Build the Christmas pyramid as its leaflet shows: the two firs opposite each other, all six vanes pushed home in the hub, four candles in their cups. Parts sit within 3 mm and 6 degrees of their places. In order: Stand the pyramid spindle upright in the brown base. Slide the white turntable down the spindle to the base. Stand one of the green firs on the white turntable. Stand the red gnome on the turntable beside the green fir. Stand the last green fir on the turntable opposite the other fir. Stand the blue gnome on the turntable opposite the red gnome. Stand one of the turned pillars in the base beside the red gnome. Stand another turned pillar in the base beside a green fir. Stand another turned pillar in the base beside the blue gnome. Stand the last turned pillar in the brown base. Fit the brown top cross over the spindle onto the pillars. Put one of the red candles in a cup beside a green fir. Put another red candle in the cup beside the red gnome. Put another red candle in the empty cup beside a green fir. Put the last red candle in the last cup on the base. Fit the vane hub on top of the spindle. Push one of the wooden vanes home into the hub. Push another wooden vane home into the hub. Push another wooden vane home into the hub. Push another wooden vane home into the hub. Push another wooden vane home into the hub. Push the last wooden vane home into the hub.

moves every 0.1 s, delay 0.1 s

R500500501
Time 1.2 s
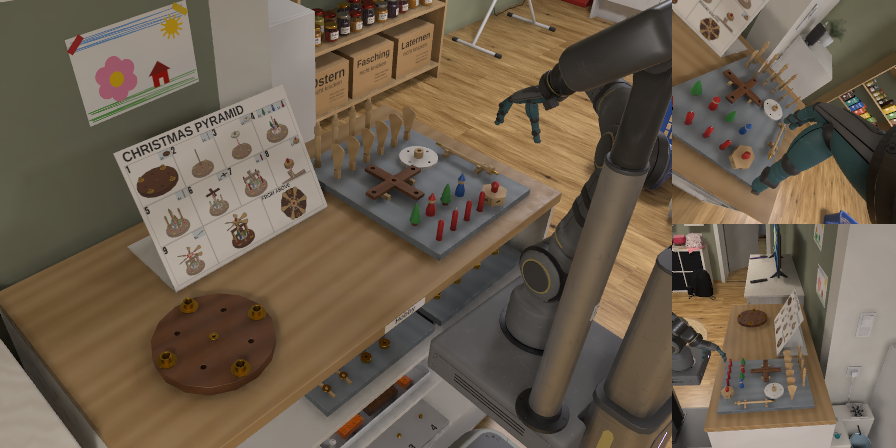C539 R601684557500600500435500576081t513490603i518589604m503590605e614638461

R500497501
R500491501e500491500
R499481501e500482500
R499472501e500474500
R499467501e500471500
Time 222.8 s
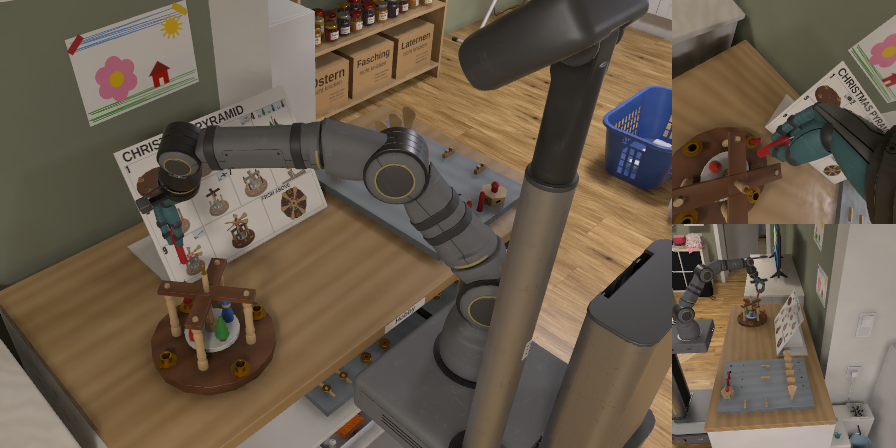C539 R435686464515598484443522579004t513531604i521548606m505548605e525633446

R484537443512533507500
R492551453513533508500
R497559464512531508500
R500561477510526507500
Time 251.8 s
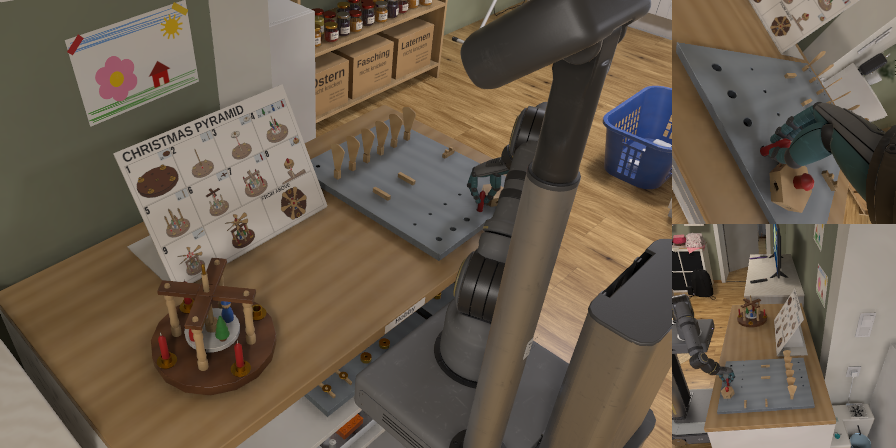C539 R589729557500600500410500544005t513529604i521545605m505548605e587645485

R500481500
R500486500
R500492500
hold
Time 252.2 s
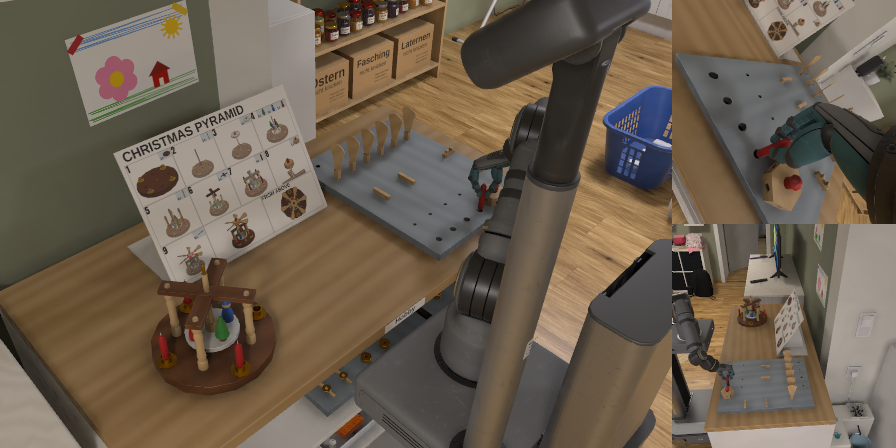C539 R589724557500600500410500544005t513529604i521545605m505548605e586642483

hold
hold
hold
R494491498499497499500
R487482495498494499500
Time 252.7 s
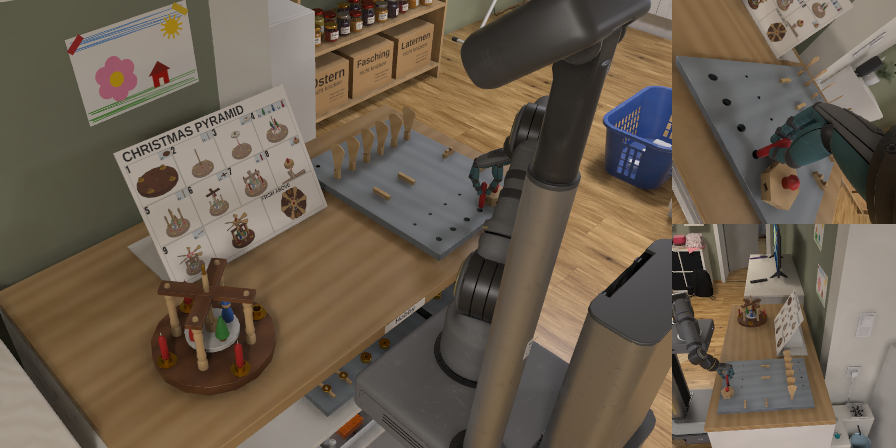C539 R589724557500600500410500544005t513529604i521545605m505548605e586642483

R471477487496488498500
R456479480495484497500
R443485473494482496500
R435492469494481496500t501509498i498495499m500495498
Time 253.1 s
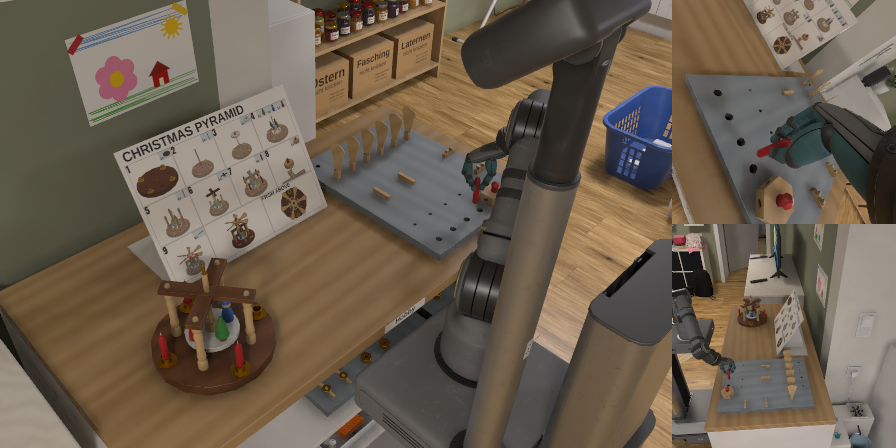C539 R582718554502600497406503535005t513529604i521545605m505548605e583639481

R432497467494480497500t501510497i498494498m500494497
R431501465495480498500t501511497
R431502465496479498500
R432503464496479499500
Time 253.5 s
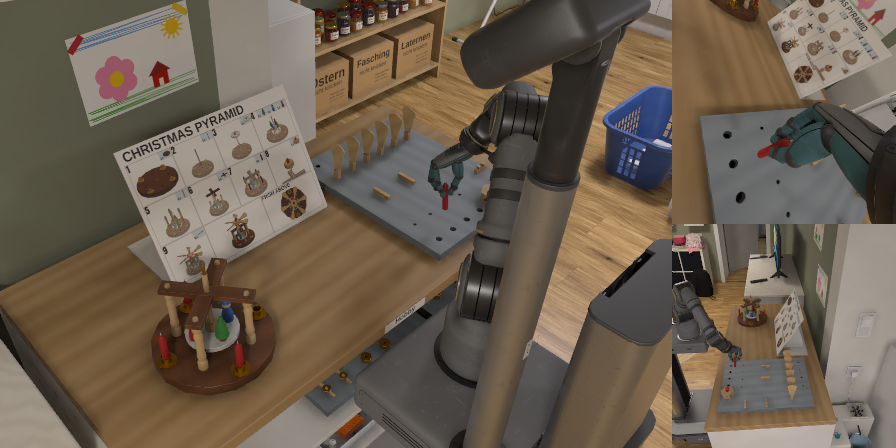C539 R562716544507599492401508514004t513529604i520544606m505548605e575633477

R433502463497478500500
R434501461497478501500
R435498459499478502500
R436496458499478503500
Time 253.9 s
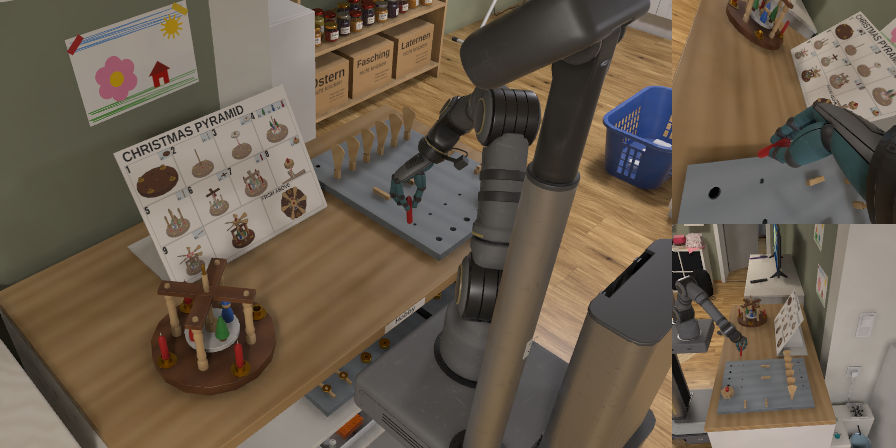C539 R541717532510599491401509491004t513529604i520544606m505548605e568630474

R437494456500480503500
R439493455501481504500
R441491453501484504500
R442490451501486504500
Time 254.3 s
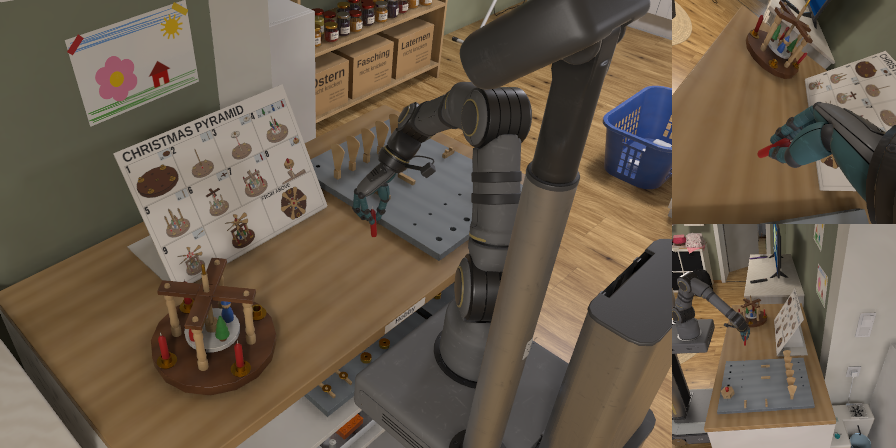C539 R521716519509599493405506469004t513529604i520544606m505548605e563627470

R443489451501488504500
R443489450501489503500
R443489450501490503500
R443490449501491503500
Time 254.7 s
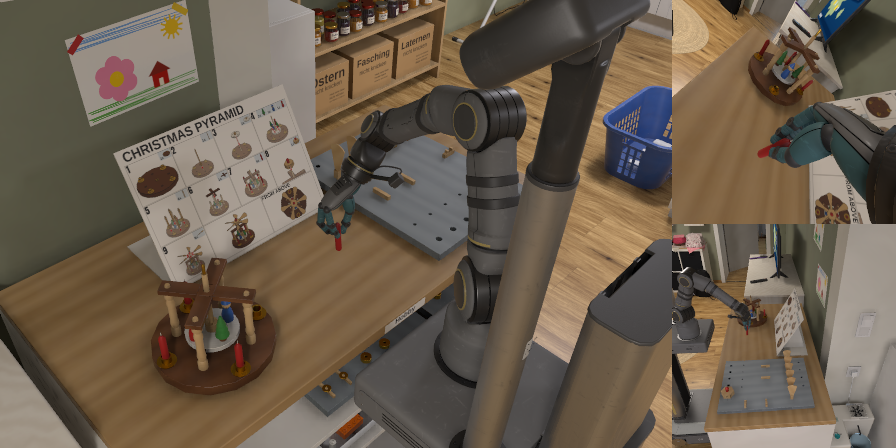C539 R503713504506600496410503456004t513529604i520544606m505548605e559624464

R443491449501492503500
R444493449501492504500
R444496449501492504500
R446500451501492504500
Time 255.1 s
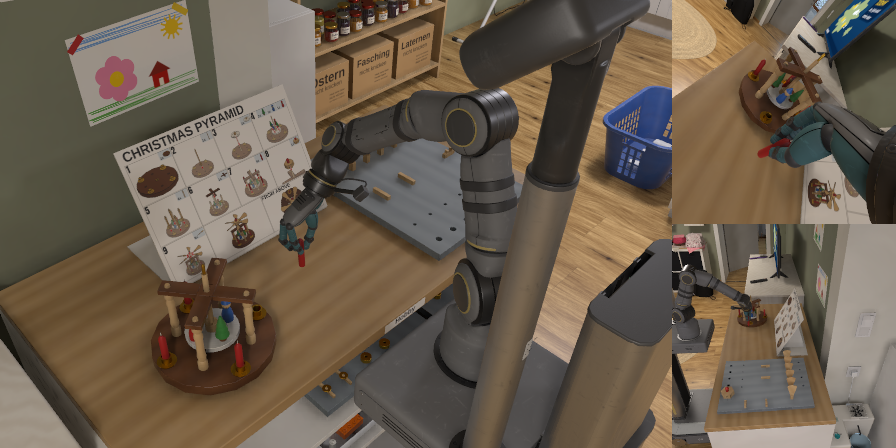C539 R486710489503600498415502448004t513529604i520544606m505548605e555623461

R453510457501492504500
R463520465501493503500
R476525478501495503500
R488525489
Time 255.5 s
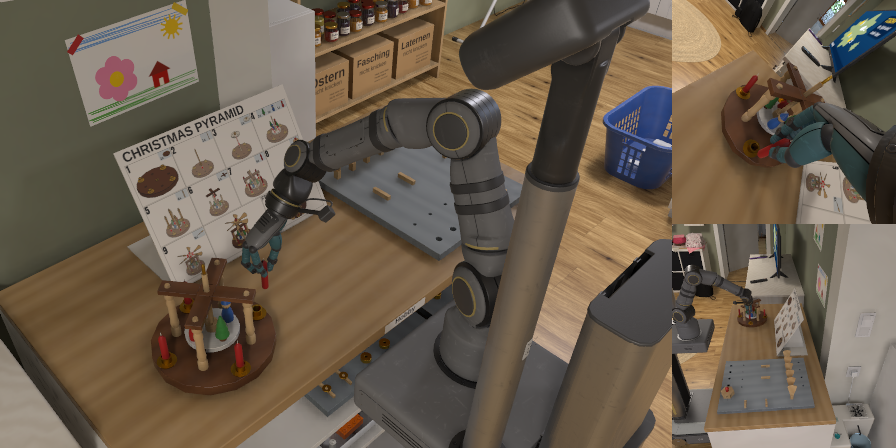C539 R470712475500600499419500441004t513529604i520544606m505548605e549625462

R495518496
hold
R500504500
hold
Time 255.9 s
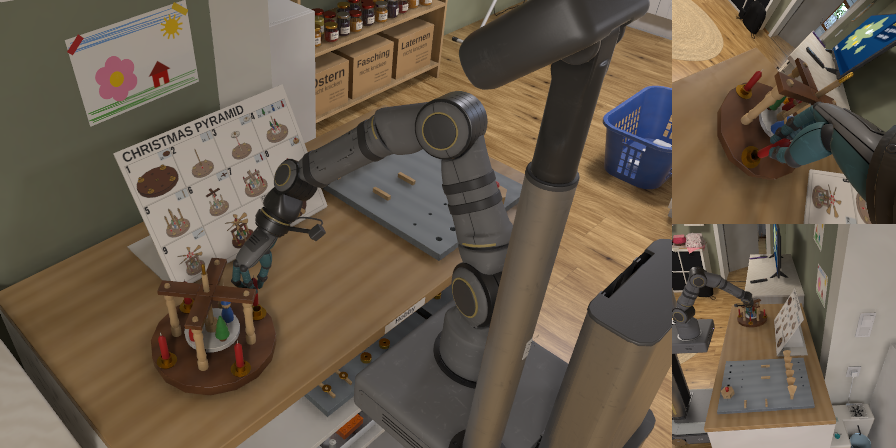C539 R467718472498600500421499439004t513529604i520544606m505548605e546628465

hold
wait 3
R501499502
hold
hold
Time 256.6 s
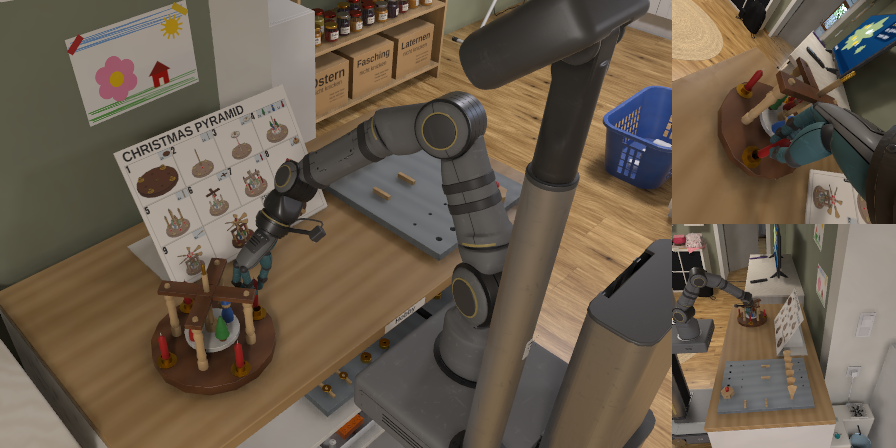C539 R467719472498600500421499439004t513529604i520544606m505548605e546628466

R501500501
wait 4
R500500500499500499500
R500500500499500498500
R500501500
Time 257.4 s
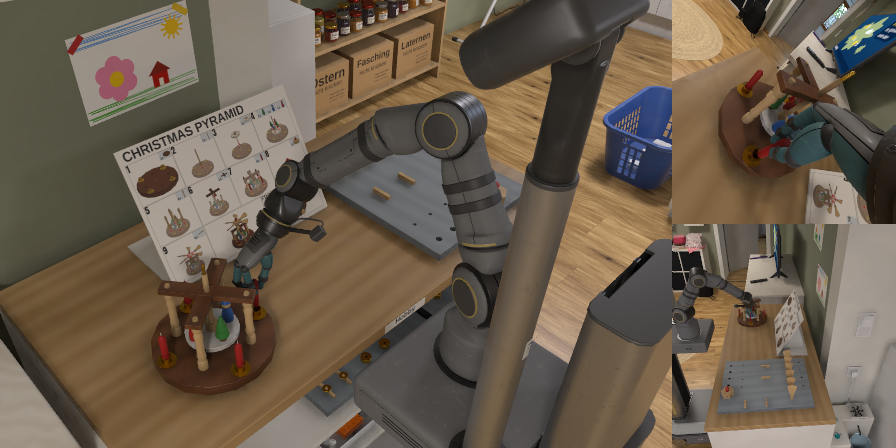C539 R467719472498600500421499439004t513529604i520544606m505548605e546628466

R500502500499500498500
R501504500
R501505500499500499500
R500506500
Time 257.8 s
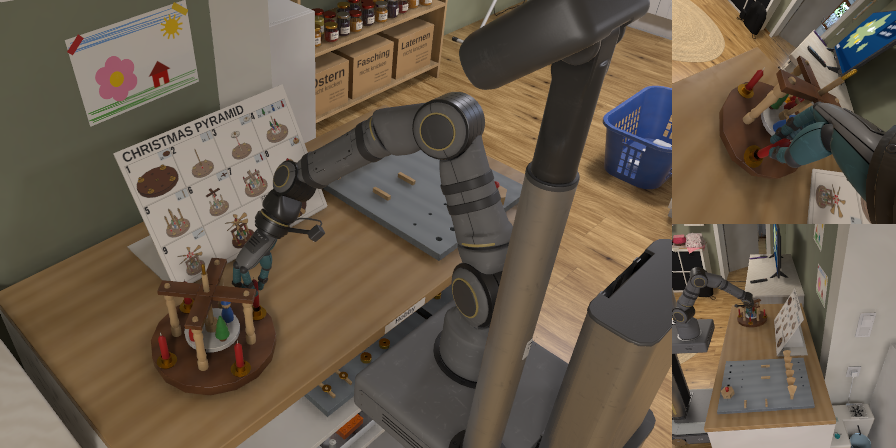C539 R467720472500600499421500439004t513529604i520544606m505548605e545628466

R500507500
R500507501
R500507501
R500507501
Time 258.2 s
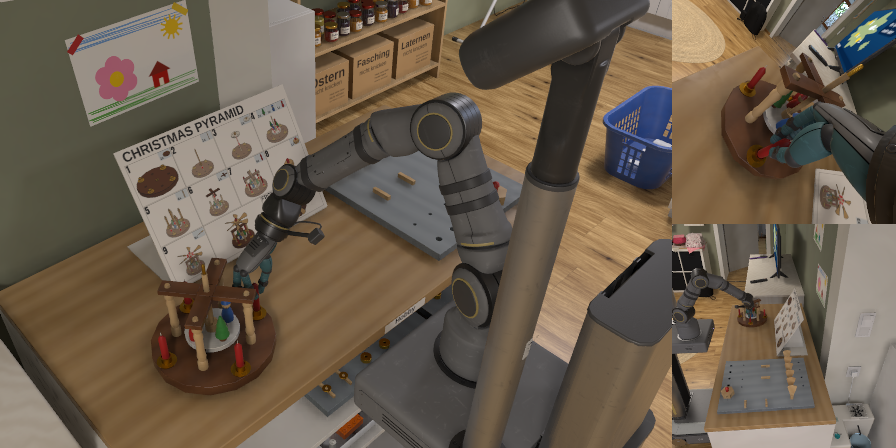C539 R467722472501600498421500439004t513529604i520544606m505548605e545629467

R500507500
R501507500
R501506500
hold
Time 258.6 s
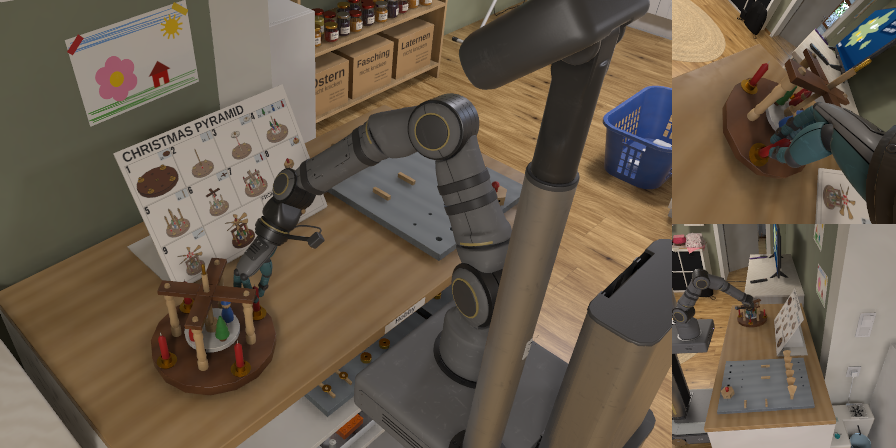C539 R467724472501600498421500439004t513529604i520544606m505548605e544630468

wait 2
Rt500509497i499496498m500496498
R500500501t500503499i500499499m500499499
Rt500499500i500501500m500501500
Rt500499500i500501500m500501500
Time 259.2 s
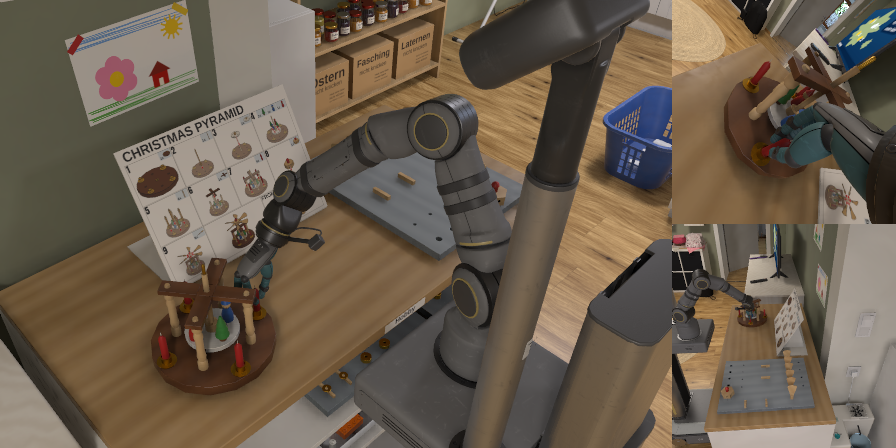C539 R467725472501600498421500439005t513529604i521545605m505548605e544630469

Rt500498500i500502500m500502500
Rt500498500i500502500m500502500
Rt500494500i500507500m500506500
Rt500492500i500512500m500508500
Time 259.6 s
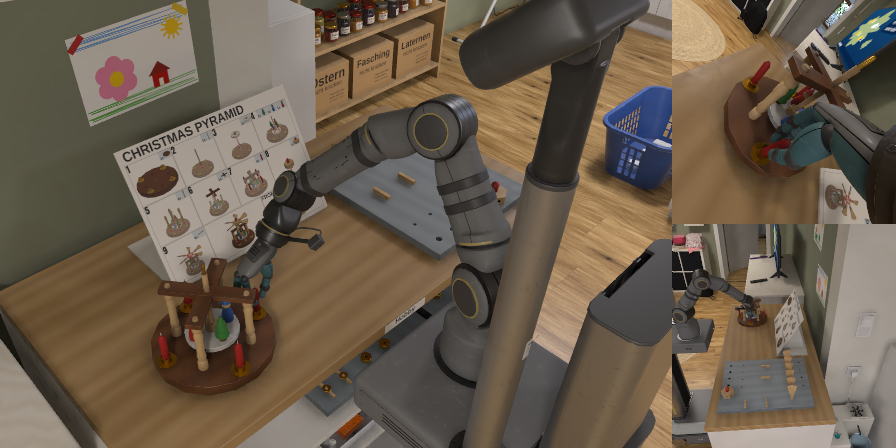C539 R467725472501600498421500439010t512526605i521547605m505551605e544631469

Rt500495500i499510500m500506500
hold
hold
hold
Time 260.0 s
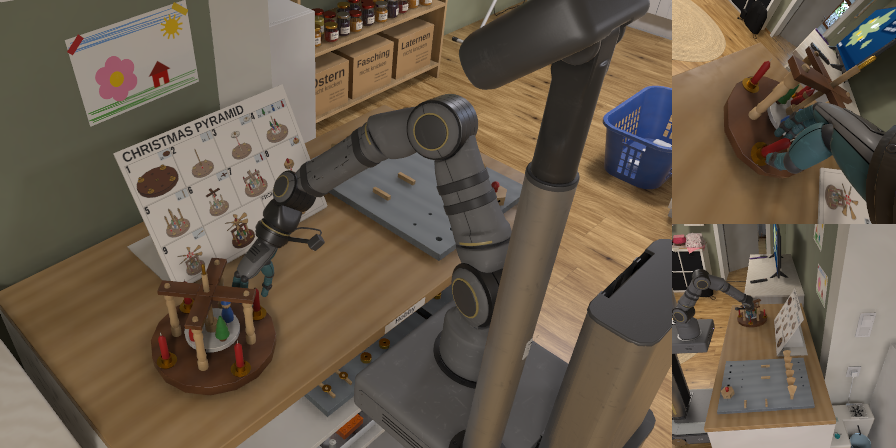C539 R467725472501600498421500439024t512520605i520558605m505557605e544631469

R500498500
R500488500
R502476502
R510464510499502499500
R520460519499505498500
